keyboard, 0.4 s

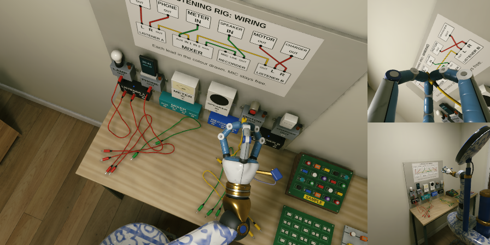R 158 690 283, 10 -37 93, 4 93 36, 8, tips 0 -10 131, 11 5 132, -12 6 132. Base. Camera 1282, 1 93 38, 100 -1 0

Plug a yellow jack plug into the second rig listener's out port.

> d10 r53 w2 x8 index 0 1 1 middle -1 -1 0
